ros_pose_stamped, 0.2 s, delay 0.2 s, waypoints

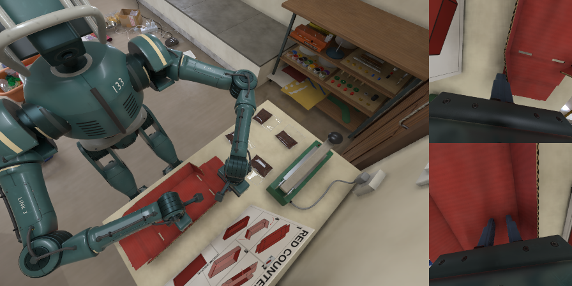R 441 -30 15, 0 0 -100, 100 -2 0, 25. L 494 179 44, 1 1 -100, -100 3 -1, 0. Base. Camera 597 -31 779, -34 36 -87, 69 73 3
right_pose: {position: {x: 0.4409, y: -0.0304, z: 0.0148}, orientation: {x: 0.713, y: 0.701, z: 0.001, w: 0.001}}
right_gripper: {position: 0.0245}
left_pose: {position: {x: 0.4940, y: 0.1792, z: 0.0439}, orientation: {x: -0.696, y: 0.718, z: 0.000, w: 0.007}}
left_gripper: {position: 0.0000}
base: {forward: 0.0000, left: 0.0000, turn_left: 0.000}

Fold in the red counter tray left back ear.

right_pose: {position: {x: 0.4379, y: -0.0318, z: 0.0048}, orientation: {x: 0.713, y: 0.702, z: -0.005, w: 0.000}}
right_gripper: {position: 0.0250}
left_pose: {position: {x: 0.4487, y: 0.1454, z: 0.0421}, orientation: {x: -0.696, y: 0.718, z: -0.002, w: 0.004}}
base: {forward: -0.0006, left: -0.0001, turn_left: 0.000}
